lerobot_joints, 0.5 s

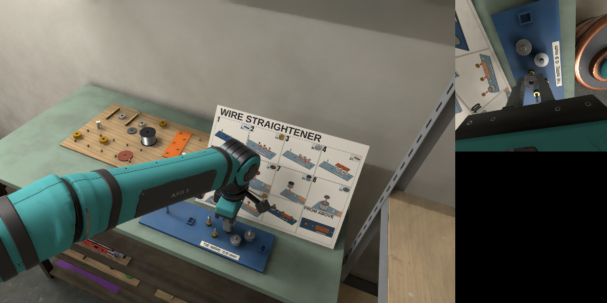R joints 45 -1 112 0 69 -113, 462 -396 60, 0 0 -100, -93 37 0, 27. Camera -41 -347 763, 74 -4 -67, 1 -100 7
{"j1.pos": 44.7, "j2.pos": -1.4, "j3.pos": 111.9, "j4.pos": 0.1, "j5.pos": 69.3, "j6.pos": -113.0, "grip.pos": 24}

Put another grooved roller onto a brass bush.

{"j1.pos": 44.7, "j2.pos": -1.0, "j3.pos": 113.1, "j4.pos": 0.2, "j5.pos": 67.7, "j6.pos": -113.0, "grip.pos": 16}
